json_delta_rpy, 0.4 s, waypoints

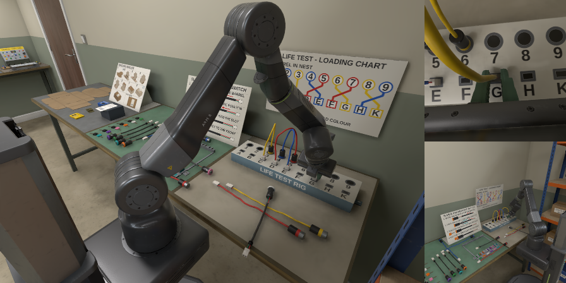R 594 -278 72, 53 2 -85, 1 -100 -3, 16. Base. Camera -144 -414 605, 65 56 -51, 65 -76 -2

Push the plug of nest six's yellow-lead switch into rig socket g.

{"arm": {"position": {"x": -0.1, "y": 0.1, "z": -11.7}, "rotation": {"roll": 0.1, "pitch": 0.2, "yaw": 0.0}, "grip": 0.00}}
